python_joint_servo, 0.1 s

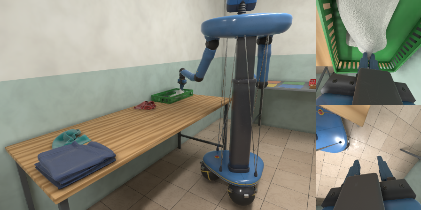R joints -7 -8 123 1 -107 -82, 402 -170 91, 15 4 -99, 99 -1 15, 50. L joints 28 27 77 5 -88 119, 595 468 93, 28 5 -96, 52 83 20, 8. Torso joints 709. Base. Camera -1683 546 505, 96 9 -26, 8 -100 -5
right.servo_j([-0.126, -0.136, 2.151, 0.020, -1.860, -1.432])
right.gripper.move(0.050)
left.servo_j([0.489, 0.468, 1.349, 0.083, -1.543, 2.080])
left.gripper.move(0.008)
torso.move(0.709)
base.move(0.000, 0.000, 0.000)

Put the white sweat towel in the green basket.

left.servo_j([0.532, 0.502, 1.328, 0.170, -1.611, 2.048])
left.gripper.move(0.006)
